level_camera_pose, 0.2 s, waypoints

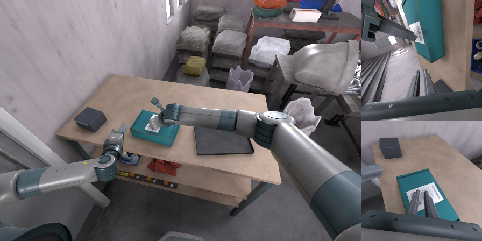R -142 636 550, -45 74 49, 73 0 68, 16. L -273 599 483, -7 32 95, -24 91 -33, 12. Base. Camera 737, 0 75 66, 100 0 0
R464659388455574549573500568016 L432650371493532595476591467012 B500500500

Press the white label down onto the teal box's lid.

R463660383455575549573500568016 L432649370493532595476591468012
